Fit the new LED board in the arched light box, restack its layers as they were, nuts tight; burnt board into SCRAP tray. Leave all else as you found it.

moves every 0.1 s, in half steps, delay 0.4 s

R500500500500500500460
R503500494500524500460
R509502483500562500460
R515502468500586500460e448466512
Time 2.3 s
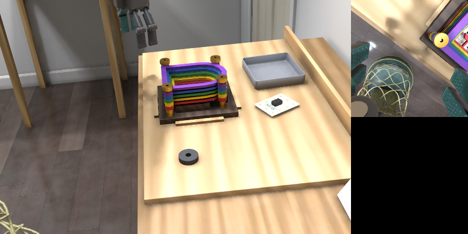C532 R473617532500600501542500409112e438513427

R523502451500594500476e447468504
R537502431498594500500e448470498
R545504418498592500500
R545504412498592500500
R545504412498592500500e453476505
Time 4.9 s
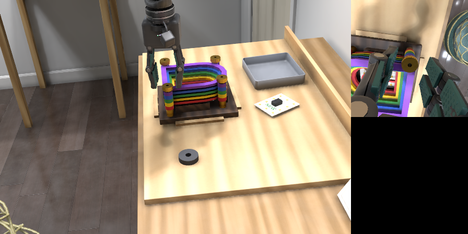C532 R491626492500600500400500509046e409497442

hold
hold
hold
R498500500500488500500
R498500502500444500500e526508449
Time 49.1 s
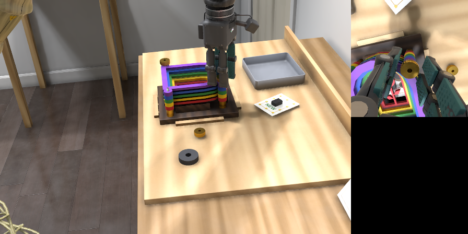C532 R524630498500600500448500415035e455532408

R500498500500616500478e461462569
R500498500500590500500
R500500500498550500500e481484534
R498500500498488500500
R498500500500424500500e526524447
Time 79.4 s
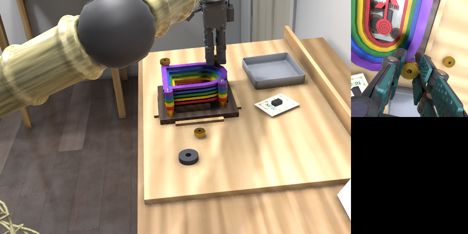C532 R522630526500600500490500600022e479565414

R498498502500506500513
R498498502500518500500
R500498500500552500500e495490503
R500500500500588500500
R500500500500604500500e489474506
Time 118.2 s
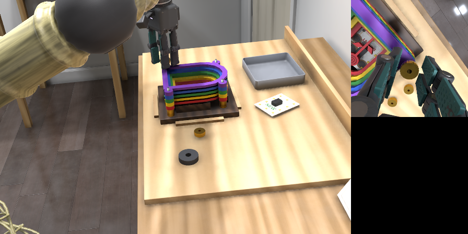C532 R489630527500600500443500582037e473555409

R500500500500610500500
R500500500500612500500e471456518
R500498500498614500500
R498498502498614498500e464450525
R498500502498614498500
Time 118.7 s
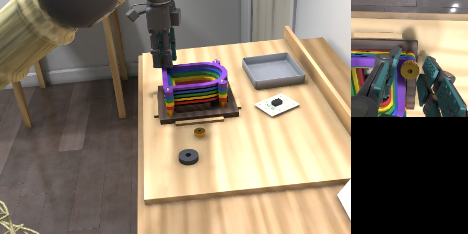C532 R489630527499600500530500595036e468545412

R500500500500616500500
R500498500500618500500e452444535
R498498500498618500500
R500500500498618500500e445446546
R500498500500618498500
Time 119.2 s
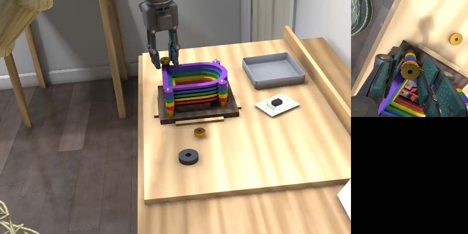C532 R489630527500600500598500521036e458532419

R500498500500618498500e437448557
R498498500498616500500
R500500502498616500500e435458569
R500500502498618500500
R498500500500618500500
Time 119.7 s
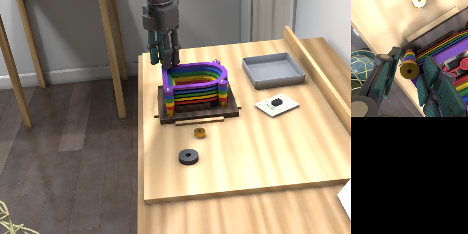C532 R489630527500600500562500422036e444517431

R500500500500618498500e430470579
R500500500498616498500
R500500500498616500500
R500498500498618500500e433492587
R498498500498598500477
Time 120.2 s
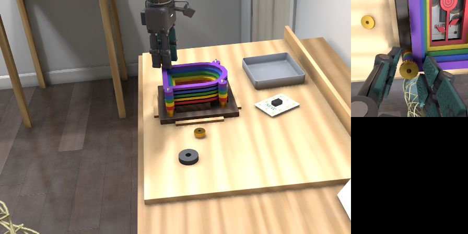C532 R489630527499600500459500409036e426506450

R500500500500556500500
R500500500500500500500
R500500498500438500500
R500500498502396500500e561502416
R500500498502380500500
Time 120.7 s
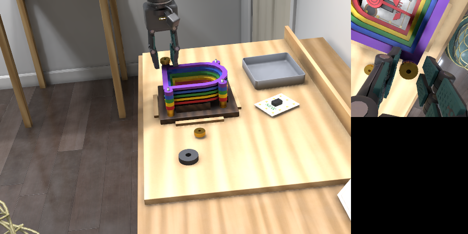C532 R489629527499600500401499490034e408503472

R500500500502378502500e577518404
R500500500502378502500
R500500500502378502500e580532409
R500500500502380502500
R500500502502380502500e577546418
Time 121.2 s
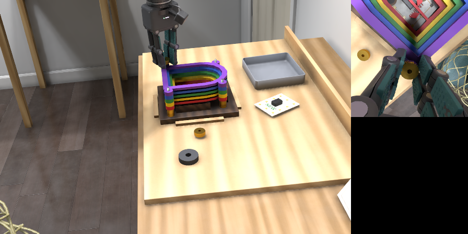C532 R489629527500600500421500438022e417503460

R500500502502380502500
R500500500502380502500e573556430
R500500502500380502500
R500500502500380502500e567562443
R500498500500380502500
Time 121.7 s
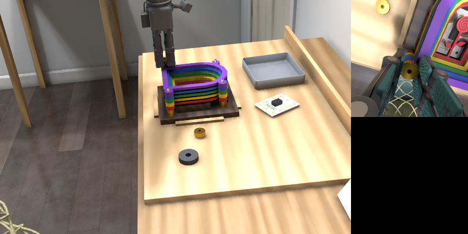C532 R489630527501600500522500402022e436512438

R500498500500380502500
R500500500500384502500e550558463
R500500502500386502500
R500498500500386502500e543556472
R500498500500386502500
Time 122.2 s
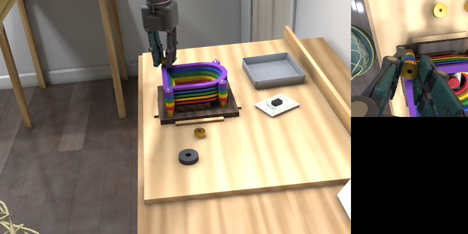C532 R489630527501600500597499477022e453526422

R500500500500388502500
R500500500500390500500e531548484
R500500502500390500500
R500498502500392502500e526544490
R500498502500390500500
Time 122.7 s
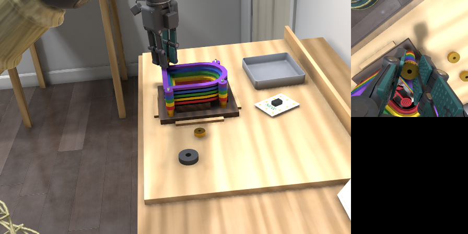C532 R489630527500600500567500575022e465541414

R500498500500390500500e524542491
R500498500500420500500
R500498500500464500500
hold
hold
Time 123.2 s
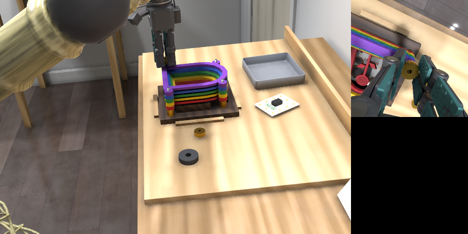C532 R489630527500600500471500596022e472553410

R500498500500506500513
R500498500500518500500
R500498500500552500500
R498498502498588500500e484468510
R498500502498604500500
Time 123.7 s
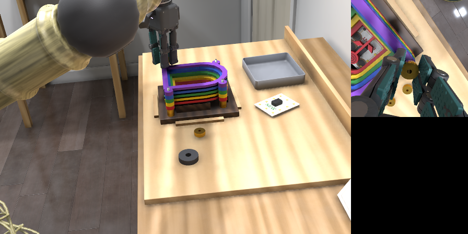C532 R489630527500600500438500579022e474557409

R498500502500608500500e476460513
R498500500500608500500
R498498500500610500500e472456514
R500498502500612500500
R500500502498612500500e469454520
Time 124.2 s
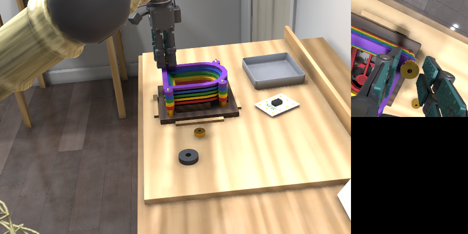C532 R489630527500600500490500600035e471551411

R500500500498612500500
R500500500498612500500e462450525
R498498502500612498500
R498498502500614498500e455446534
R498498500498616500500
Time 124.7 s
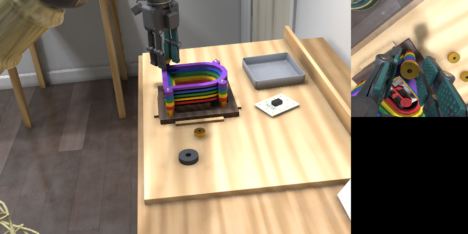C532 R489630527499600500581500559035e463539415

R500498500498618500500e447446545
R500500500500618500500
R498500500500618500500
R498498500498618500500e436450563
R500498502498618500500
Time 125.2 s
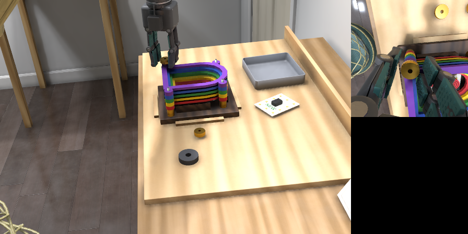C532 R489630527500600500591500459035e451524424

R500500500498616498500
R500500500498616498500e430464575
R498498502500616500500
R500500500500618500500
R500500498498618500500e428482588
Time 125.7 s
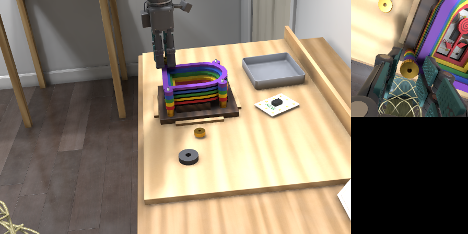C532 R489630527499600500504500400035e435511440

R498498500498618500500
R500500500498602498477e442496576
R500500500498562498500
R500500500500506500500
R500500500500442500500
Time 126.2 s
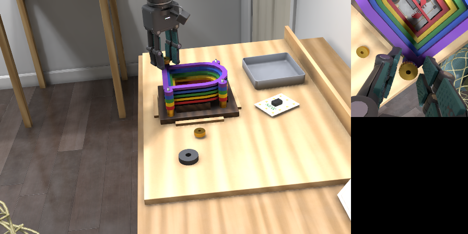C532 R489630527499600500413499451035e416503461

R500500500500398500500
R500500500502382502500e573510406
R498498500502378502500
R498498500502378502500e579526404
R498498500502380502500
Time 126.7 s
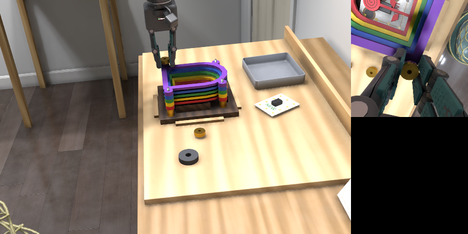C532 R489629527500600500402500480022e410503468

R500498500502382502500e579540417
R500498502500380502500
R500498502500380502500e575552428
R500498500500380502500
R500498500500380502500
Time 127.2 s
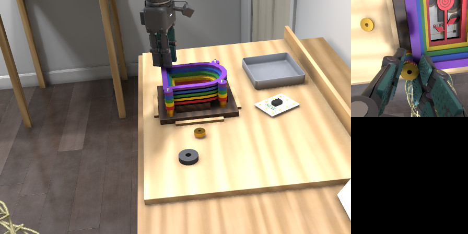C532 R489630527501600500476500403022e429508445

R500498502500380502500e562560447
R500498502500380502500
R500498500502382502500
R500498500502384502500e548558463
R500498500500386502500
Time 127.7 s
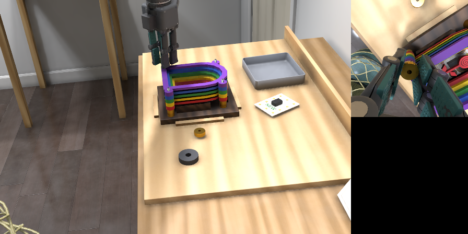C532 R489630527500600500577500436022e447520427

R500498500500386502500e543554472
R500500500500386500500
R500500500500386500500e533550481
R500500500500390500500
R500500500500390500500e528546486
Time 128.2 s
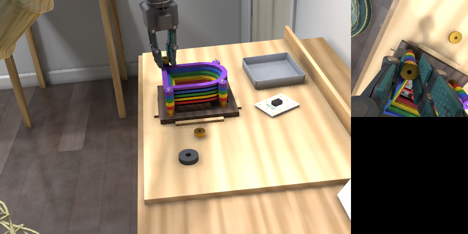C532 R489629527500600500592500538022e461536416

R500500500500390500500
R500502502500390500500e524542491
R500502502500392500500
R500502500500416500500
R500498500500460500500
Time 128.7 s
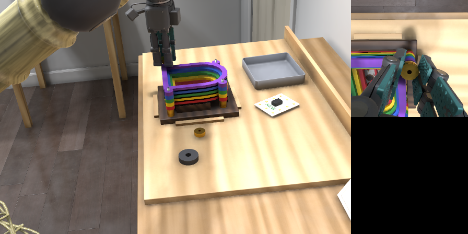C532 R489629527500600500513500599022e470549411

R500496502
R498490502
R498490502e502502500
hold
R500500500
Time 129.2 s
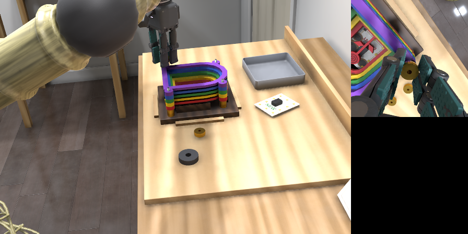C532 R489629527500600501439500579022e474557409

hold
R498498502500498500500
hold
hold
R500486502500524500500
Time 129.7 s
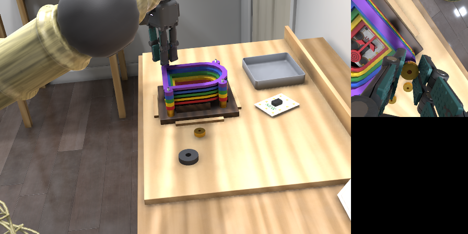C532 R489628527500600500439500579022e474557409

R499476508500548500500
R498476528500556500500
R497488548498556500500e494472554
R498506566498556500500
R497528574500554500500
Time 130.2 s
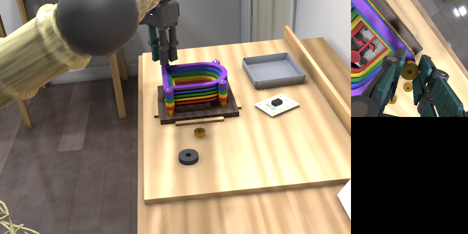C532 R489627527500600500444500583022e473556409

R499554563500554498500
R498574544502556498500e506506553
R499586522502556500500e509514534
R499584506502554500500e507510523
R498566500500548500500e504504517
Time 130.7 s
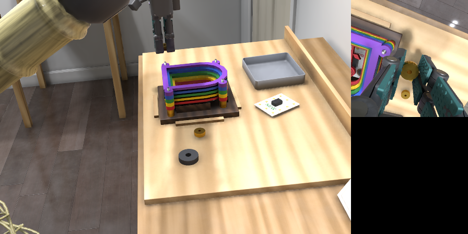C532 R488626541499600499493501600022e472548424

R498546500500538498500
R498532500500522498500
R498524498500508500523
R500514498
hold
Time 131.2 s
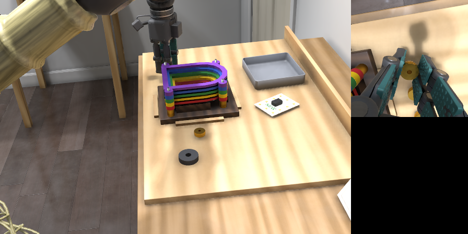C532 R488646547499600500541500591022e473550435

hold
hold
hold
R498484502
R498466502500504500496
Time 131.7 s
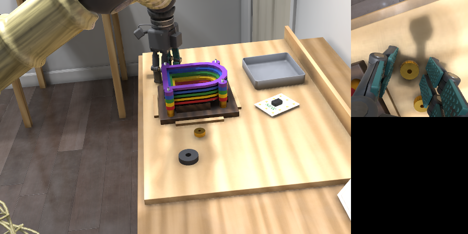C532 R488652547500600500551500586045e473550436

R500442500500518500500e483476489
R500424498500534500500e475464488
R502412488500542500500e466454481
R502406476500544500500e464450470
R503424452500544500500e465458450
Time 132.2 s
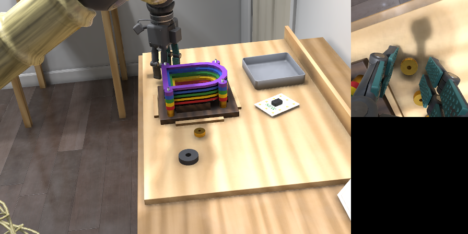C532 R488647547500600500553500585043e472549436

R507448426500542500500e467466433
R508474404498542500500e470478417
R510490394498542500500
R507498400498542502500
R507500412500542502500
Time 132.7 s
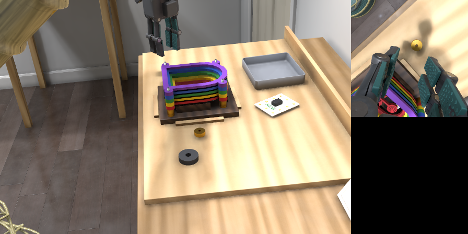C532 R489626539500600501581499558042e464537428

R505500436498544500500
R502500458498540500500e480488471
R501500482498524500500
hold
hold
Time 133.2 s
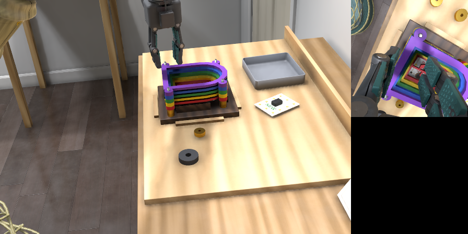C532 R491624513500600501598500522042e456533405

hold
hold
hold
R500512500
R500524502
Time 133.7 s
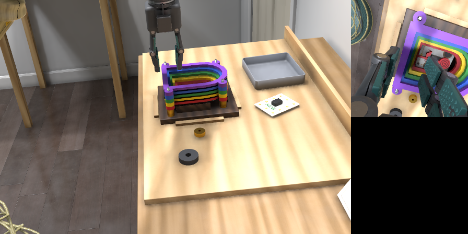C532 R491624510500600500600500507042e453531401

R500542502
R500554500
R498552500e517516507
R498544500e515516506
R498536502e513512506
R500530502
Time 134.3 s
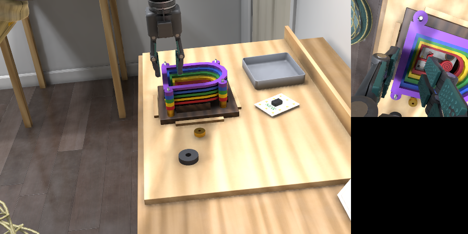C532 R491629510500600500600500507042e454532403

R500524500
R500522500
R498512500
R498504500500500500460
R500498500500500500460
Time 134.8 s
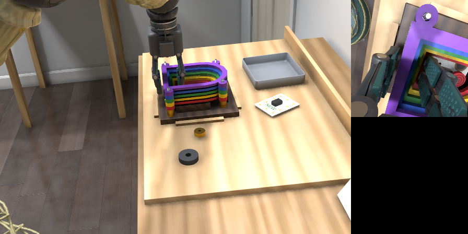C532 R491640510500600500600500507042e458536405

R502498500500500500461
R502498502
hold
hold
hold
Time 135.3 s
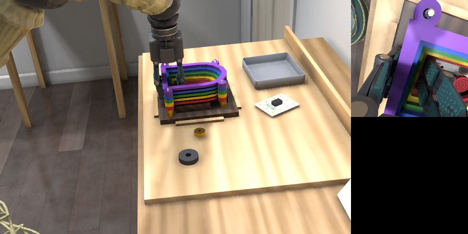C532 R491643510500600500600500507036e459536406

hold
hold
R500496502
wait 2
R500488500
R500478500
R500468502
R500462502
R500452500e486490488
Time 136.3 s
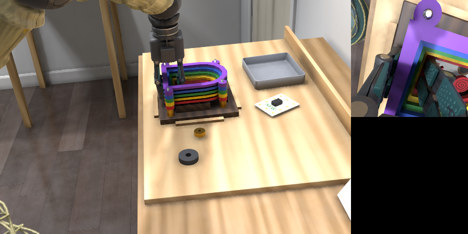C532 R492643510499600500600501507036e459536406

R500444500e484488486
R500440498e482486487
R503444496e484486487
R512458486e487494480
R521474469e492504471
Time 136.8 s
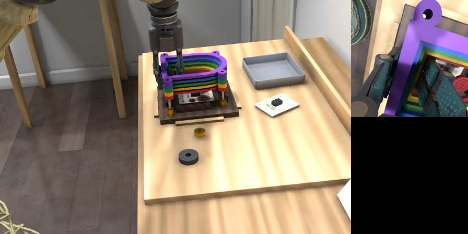C532 R492635510499600500600501507036e456534404

R532490450e496514457
R542496435e495520449
R552498423e495526441
R560496412e493528434
R562496406e492530434
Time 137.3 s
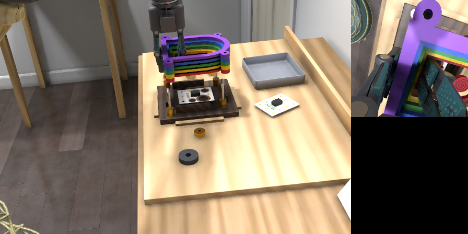C532 R494623506499600500600501507036e453532399

R562498406498498498500e491532438
R562498406e490534442
R560498408e492532446
R555500417
R547504430
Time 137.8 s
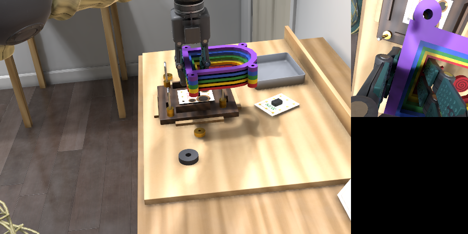C532 R508622485499600501600501507036e452540382

R536518449
R525534465
R513558480e510528487
R505572493500498498500e516530490
R500572498e515526496
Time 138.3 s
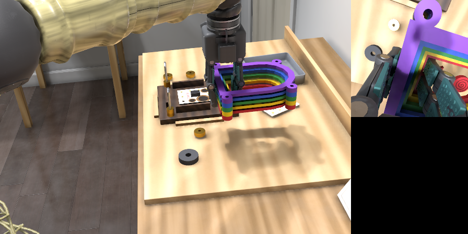C532 R523623461499600500600501508036e450548369

R498562502e514520500
R496544501
R498528502
R500512502
hold
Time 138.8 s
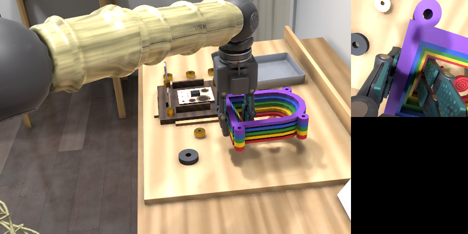C532 R527639456499600500600501509036e453555366

hold
R498506500
R498516500
R500520502
R500518502
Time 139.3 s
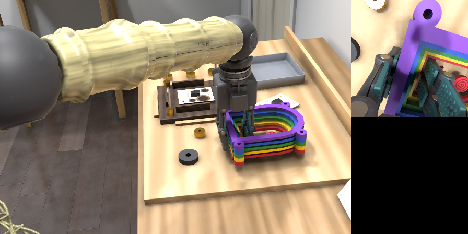C532 R527647456500600500600500509036e454557366

R498514502
R498510500
R500504500
R500502500500500498510
R498502500498500500506
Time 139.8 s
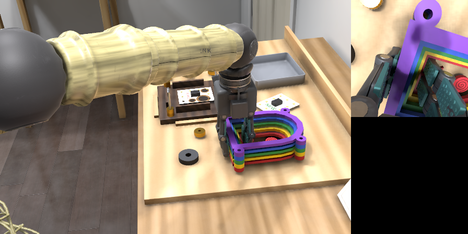C532 R527651456499600500600501509036e455558367

R498500500
hold
hold
hold
hold
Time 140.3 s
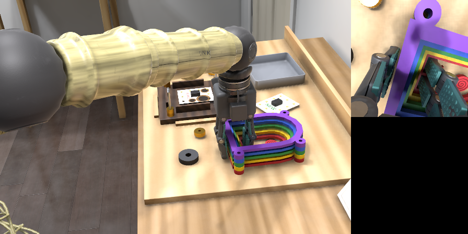C532 R527652456500600500600500509042e456559367

R498486502
R498470502e493498493
R500456502
R500446500500502500500
R500428502500512500500
R497414504500526500500e479466503
R497416510500540500500e480462511
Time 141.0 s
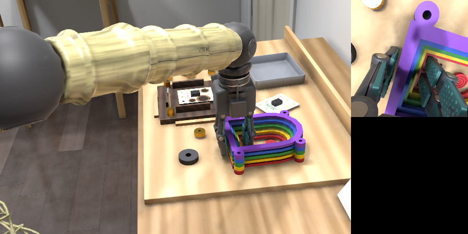C532 R527649456500600500600500509042e455558366

R493430519500552500500e483456522
R486454540498556500500e490452539
R477476563498556500500e498450554
R469492586500556500500e502448569
R465498598500556500500e504448580
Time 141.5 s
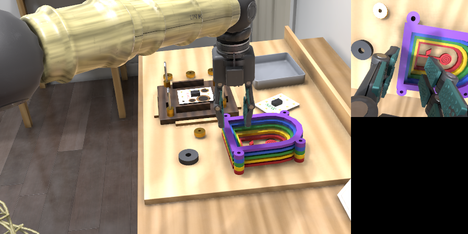C532 R527630457500600500600500491042e450551367

R462500604500556500500e503448587
R460502607500556500500e500450593
R460502607502556500500e496452596
R462502604502556500500e492456596
R466500592502556500500e489460591
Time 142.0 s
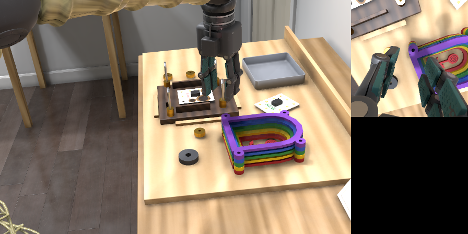C532 R520624475500600499582500442042e449537383

R470500579500556500500e486464583
R479500558500556498500e482468568
R487502536502552498500
R493500517502532500500
hold
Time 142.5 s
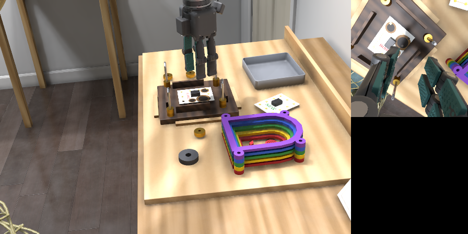C532 R511624502500600500541500409042e448524409

hold
hold
R498510500
R498526500
R500546500
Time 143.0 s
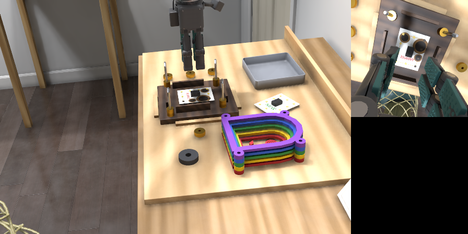C532 R507624511500600500507500400042e444519421

R500560500e521516511
R500560500e523518509
R500552500e519516509
R498540500
R498532502
